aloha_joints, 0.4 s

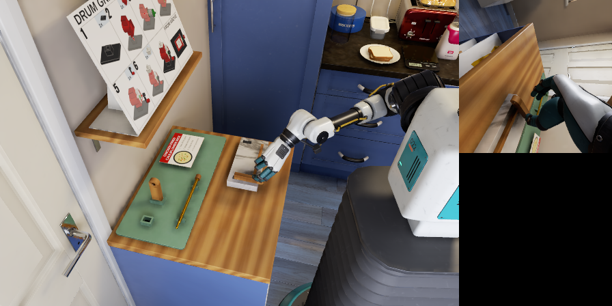R joints -30 51 131 48 -36 -62, 368 -287 85, 62 -16 -77, 25 97 0, 38, tips 15 20 125, 24 73 125, 6 74 125, -10 40 66, -21 39 59. Torso joints 446. Base. Camera 442 540 979, 2 -71 -70, -100 -3 0
[-0.529, 0.890, 2.278, 0.843, -0.633, -1.088, 0.40, 0.015, 0.020, 0.125, 0.024, 0.073, 0.125, 0.006, 0.074, 0.125, -0.010, 0.040, 0.066, -0.021, 0.039, 0.059, 0.446, 0.000, 0.000, 0.000]

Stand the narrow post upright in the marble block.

[-0.377, 0.715, 2.136, 0.945, -0.761, -1.317, 0.25, 0.015, 0.028, 0.125, 0.024, 0.066, 0.125, 0.006, 0.066, 0.125, -0.010, 0.040, 0.066, -0.021, 0.039, 0.059, 0.446, 0.000, 0.000, 0.000]
